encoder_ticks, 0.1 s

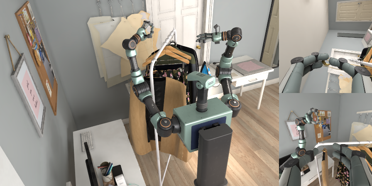R joints 107 20 94 -101 109 -72, 404 -164 1009, 58 80 -15, 81 -58 1, 36, tips 0 -27 145, 12 26 147, -12 26 147. L joints 109 9 63 73 -76 -10, 547 115 1115, 46 -86 24, 11 -21 -97, 7, tips 0 17 129, 12 -1 130, -12 -14 132. Torso joints 835. Camera -905 595 1545, 83 -19 -53, -28 -95 -10
3261,2281,3121,903,3283,1226,36,0,-27,145,12,26,147,-12,26,147,3283,2152,2766,2875,1183,1938,7,0,17,129,12,-1,130,-12,-14,132,835

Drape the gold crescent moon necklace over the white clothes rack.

3261,2281,3121,903,3282,1226,36,0,-26,145,12,27,147,-12,27,147,3266,2154,2789,2877,1182,1946,0,0,14,128,12,-1,130,-12,-9,130,835
